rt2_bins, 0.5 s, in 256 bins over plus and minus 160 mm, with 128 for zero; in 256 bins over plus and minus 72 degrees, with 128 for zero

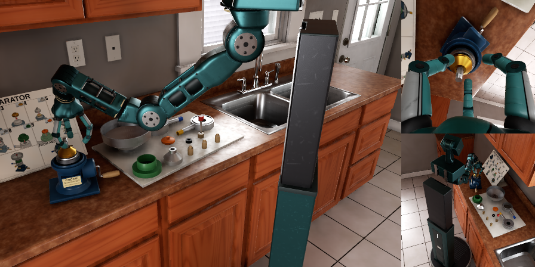R 627 118 197, 0 0 -100, -76 65 0, 59, tips 0 -37 153, 33 19 153, -33 19 153. Base. Camera -73 959 752, 26 -85 -46, -96 -29 1

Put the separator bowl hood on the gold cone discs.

0 54 54 113 128 128 127 200 128 132 127 123 125 126 134 125 126 128 128 128
